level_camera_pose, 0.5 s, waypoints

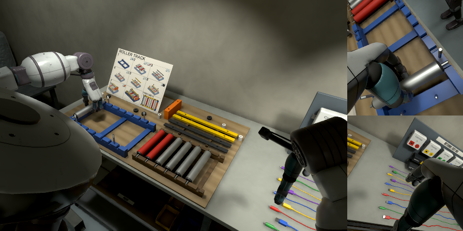R 342 475 377, 0 100 0, 72 0 70, 119, tips 21 -14 152, 30 130 154, 6 130 155. L -414 701 1007, -34 92 21, -78 -40 49, 27, tips 21 -35 153, 29 -83 154, 6 -83 155. Base. Camera 795, 3 59 81, 100 -6 0
R585619344500600500572500570119t500500500i500500500m500500500 L397675502466592521422460549027t500500500i500500500m500500500 B500500500

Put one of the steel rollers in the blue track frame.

L397676502466592521422460549013t501478493i500516495m500511496
